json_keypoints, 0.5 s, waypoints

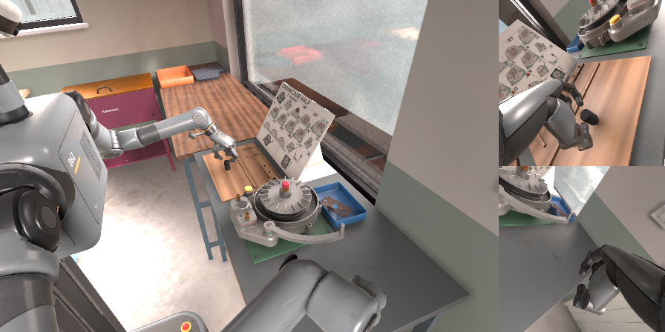R 553 -379 132, -1 -2 -100, 91 42 -1, 7, tips 17 30 107, 25 63 109, 6 44 75, -13 41 66. L 511 390 51, -1 1 -100, -80 60 1, 20, tips 17 -21 107, 26 -71 109, 6 -44 75, -13 -40 67. Base. Camera 312 -575 702, 24 78 -58, 93 -35 -8
{"right": {"points": [554.0, -377.4, 251.6, 541.0, -385.0, 131.8, 565.7, -373.5, 131.5], "thumb": [17.4, 29.7, 107.3], "index": [25.4, 63.1, 108.8], "middle": [5.6, 43.8, 74.8], "ring": [-13.1, 40.6, 66.4]}, "left": {"points": [512.1, 389.0, 170.7, 495.6, 401.5, 50.9, 527.3, 377.7, 50.6], "thumb": [17.3, -21.1, 107.3], "index": [26.2, -71.1, 108.6], "middle": [5.6, -43.5, 74.6], "ring": [-13.1, -40.4, 66.6]}, "base": [0.0, 0.0, 0.000]}

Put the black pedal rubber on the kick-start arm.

{"right": {"points": [554.1, -377.3, 251.5, 540.9, -385.0, 131.7, 565.7, -373.4, 131.4], "thumb": [17.5, 29.8, 107.3], "index": [25.4, 63.5, 109.2], "middle": [5.6, 43.8, 74.9], "ring": [-13.3, 40.7, 65.8]}, "left": {"points": [511.3, 388.1, 150.6, 494.7, 400.7, 30.8, 526.5, 376.8, 30.5], "thumb": [17.3, -20.9, 107.3], "index": [26.2, -71.1, 108.5], "middle": [5.6, -43.5, 73.8], "ring": [-13.3, -40.4, 66.7]}}
